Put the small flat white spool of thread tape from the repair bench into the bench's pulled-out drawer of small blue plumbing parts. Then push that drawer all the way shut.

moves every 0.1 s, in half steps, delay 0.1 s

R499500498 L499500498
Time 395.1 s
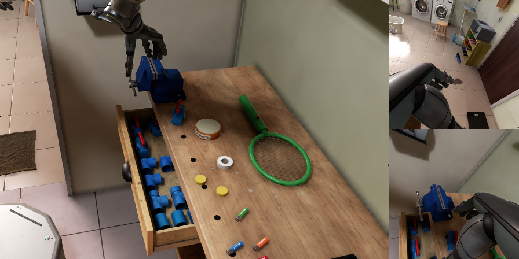C538 R468663536500600500543500590114t518487647i525624648m505625649r485625645l467623622e473558446 L308687687574565519542478412114t518513647i525376648m505376649r485375645l467377622e234681588

Rm500498500
Ri497500500m500477498r500488501l500497501
Ri495500500m500448482r500451492l502474508
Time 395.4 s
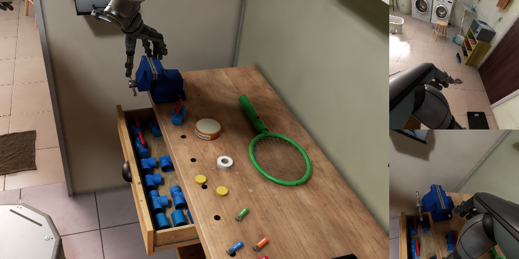C538 R468663536500600500543500590114t518487647i525624648m505624649r485625645l467623622e473558446 L308687687574565519542478412114t518513647i525376648m505376649r485375645l467377622e234681588

Ri494500499m502437454r502431465l507437495
Rm503457450r503444438l509430461
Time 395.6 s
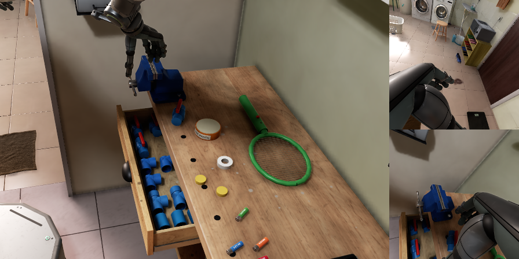C538 R468663536500600500543500590097t518487647i521623648m504581637r485587641l468603629e473558446 L308687687574565519542478412114t518513647i525376648m505376649r485375645l467377622e234681588

Ri498502499m502483467r503476447l506457446
Rl501490460
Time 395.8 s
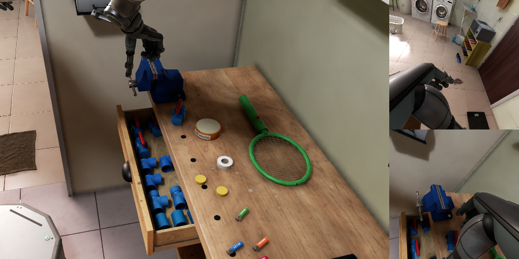C538 R468663536500600500543500590082t518487647i519619649m507553599r488548594l475547600e473558446 L308687687574565519542478412114t518513647i525376648m505376649r485375645l467377622e234681588

Rm500499493l500501485
Ri499500500m500500494r500500498l500502494
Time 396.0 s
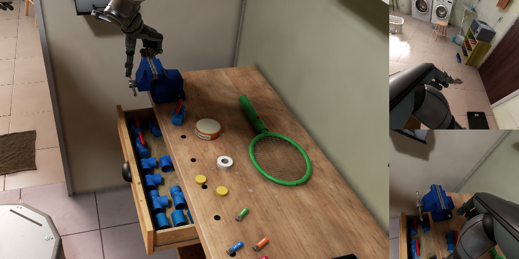C538 R468663536500600500543500590081t518487647i518621649m507552594r488548580l474545575e473558446 L308687687574565519542478412114t518513647i525376648m505376649r485375645l467377622e234681588

R507510492503502498500t500503501i500496500
R519526482507508492500t500507501i500493500
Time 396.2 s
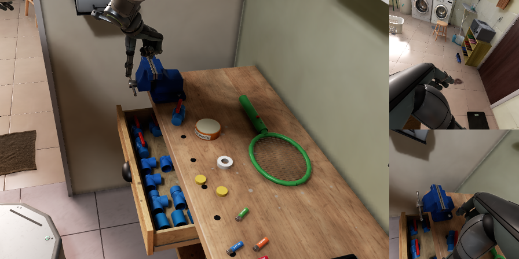C538 R468663536500600500543500590081t518487647i518620649m507552589r488548579l474546572e473558446 L308687687574565519542478412114t518513647i525376648m505376649r485375645l467377622e234681588

R534544469510514487500t500510501i500491500
R544558458515520483500t500510500i500491500
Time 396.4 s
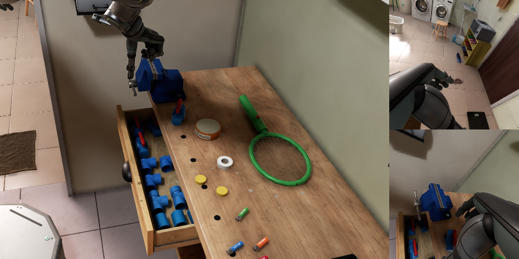C538 R470664536502600501545498590075t518491648i518615649m507552588r488548579l474547572e473562442 L308687688574565519542478412114t518513647i525376648m505376649r485375645l467377622e234681588

R549568452515522481500t500510500i500490500
R546574449512526480500t500510500i500490500
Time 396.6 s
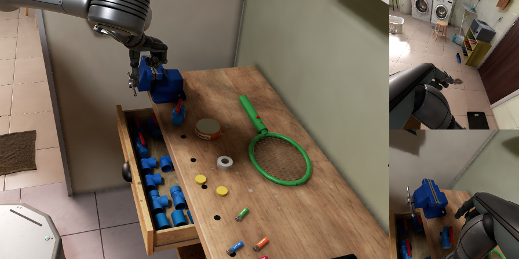C538 R475670532508600506550491586062t518500648i518608649m507552588r488548579l474547572e471574434 L308687687574565519542478412114t518513647i525376648m505376649r485375645l467377622e234681588

R542576447511526481500t500510500i500495500
R534578443508528481500t500504500i500496500
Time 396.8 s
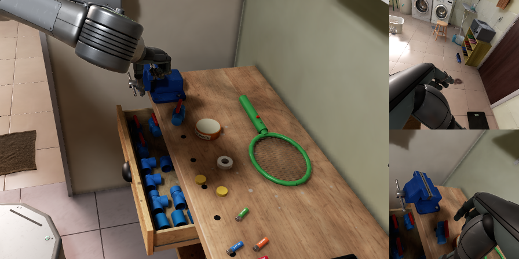C538 R478675528512599509555486583055t518504648i518603649m507552588r488548579l474547572e466588425 L308687687574565519542478412114t518513647i525376648m505376649r485375645l467377622e234681588

R525582438507530482500t500507500i501491500m500500499r500500499l501500498
R514586433504532482500t499500500i500499500m500500501r500501500l501500499
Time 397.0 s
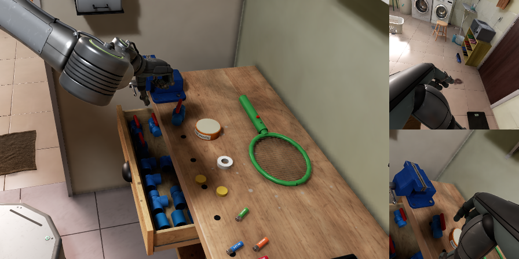C538 R483684523520597510562479576049t518509648i518599649m507552588r488548579l474547571e460602418 L308687687574565519542478412114t518513647i525376648m505376649r485375645l467377622e234681588

R504588431501534484500t500502500i500501500m500500501r500501500
R494590431497534487500t500501500r500500501
